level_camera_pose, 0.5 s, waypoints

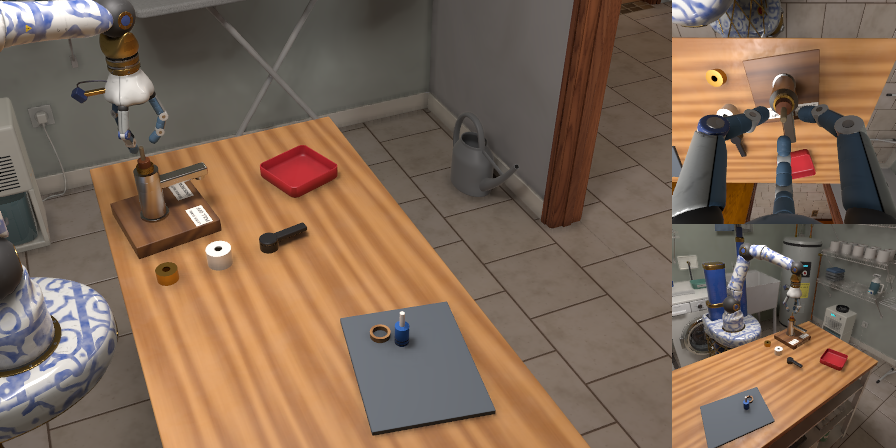R -411 796 1345, -1 100 -1, 15 1 99, 38, tips 0 -27 146, 24 14 147, -23 13 147. Base. Camera 1847, -2 60 80, 100 3 0
R397699586499600499515501599038t500500500i500500500m500500500 B500500500

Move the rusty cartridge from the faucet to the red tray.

R398702587499600499514501599027t500506498i491495497m508495497
